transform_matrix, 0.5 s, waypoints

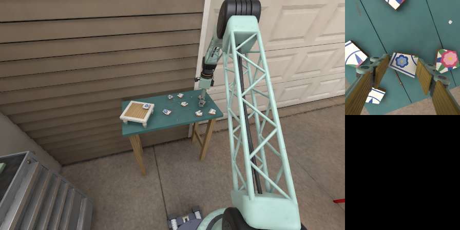R 917 -299 42, 0 0 -100, 85 -53 0, 64. Camera 60 189 800, 70 -18 -69, -26 -97 0
matrix: 0.529 0.849 0.000 0.917 0.849 -0.529 -0.002 -0.299 -0.002 0.001 -1.000 0.042; gripper: 0.064

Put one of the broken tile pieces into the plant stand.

matrix: 0.889 0.457 0.002 0.927 0.457 -0.889 -0.001 -0.163 0.001 0.002 -1.000 0.099; gripper: 0.054
